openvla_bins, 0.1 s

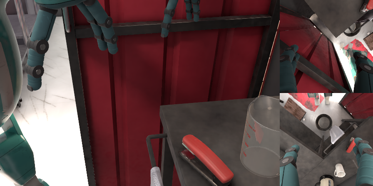R -99 -51 445, 0 83 56, 61 -45 66, 126, tips 0 -75 146, 12 74 147, -12 74 147. L 109 -191 793, 0 83 56, -61 45 -66, 126, tips 0 75 146, 12 -74 147, -12 -74 147. Camera 1330, 0 -83 -56

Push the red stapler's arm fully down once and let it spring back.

125 130 125 128 128 128 255 128 128 128 128 128 128 128 128 128 128 134 120 128 128 128 224 128 125 128 128 131 128 128 131 128
